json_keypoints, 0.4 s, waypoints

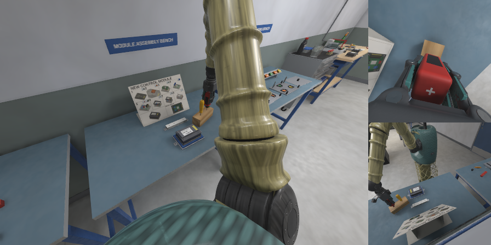R 576 -731 1017, 4 -2 -100, -99 -12 -3, 42. Base. Head -43 42. Camera 111 -62 1514, 54 -50 -67, -68 -73 0
{"arm": {"points": [571.6, -728.8, 1136.8, 606.4, -727.4, 1018.0, 545.4, -735.0, 1015.9]}, "base": [0.0, 0.0, 0.000], "head": [-0.752, 0.734]}

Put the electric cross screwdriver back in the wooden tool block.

{"arm": {"points": [574.1, -727.4, 1136.9, 603.5, -726.2, 1017.6, 551.0, -733.3, 1016.3]}, "base": [0.0, 0.1, 0.000], "head": [-0.749, 0.734]}
